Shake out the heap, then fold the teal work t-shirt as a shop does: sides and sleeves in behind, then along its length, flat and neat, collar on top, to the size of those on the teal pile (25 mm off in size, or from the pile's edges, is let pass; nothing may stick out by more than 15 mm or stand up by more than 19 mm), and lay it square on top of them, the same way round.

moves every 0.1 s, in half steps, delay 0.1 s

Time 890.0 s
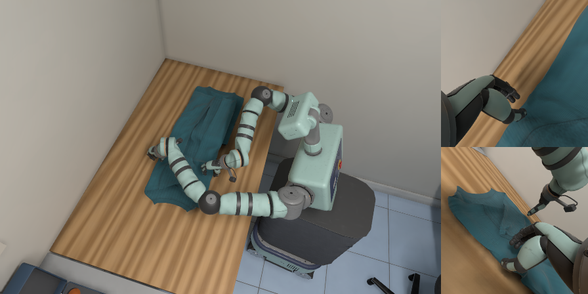C556 R509805423489599502403489523029t513518604i518559605m503560605e563738483 L448805441507600497589492456024t513479604i518442605m503441605e511766373

Rt499500500i500499500m500499500
R503496501t500507499i500496499m500497500 Lt500501500
Rt500498501i500503501m500499501
R503504501 L503502501
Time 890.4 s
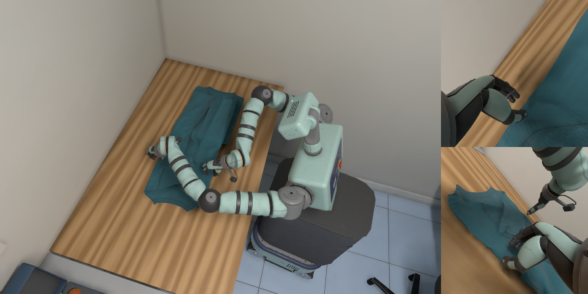C556 R510805423490599502403489523023t513522604i518556605m504559605e563738483 L447805441507600497589492456026t513480604i518441606m503441605e511766373

R503512501m500501500 L503510501
R503514501i500501500 L504514500
R504514500 L504514500
R504514500 L504512500
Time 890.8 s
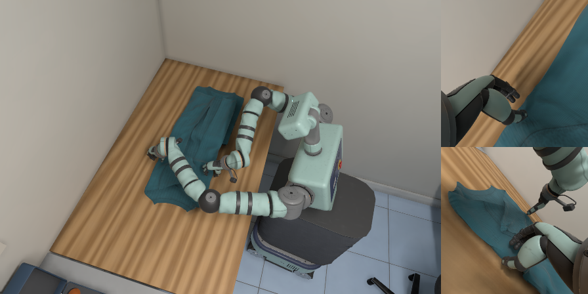C556 R510808423490599502403489523026t513520605i518559605m504559605e562740482 L448808442507600497589492456026t513480604i518441606m503441605e510768373

R504514500 L503512501
R503512501 L503512501
R503512501 L504512500
L504506500
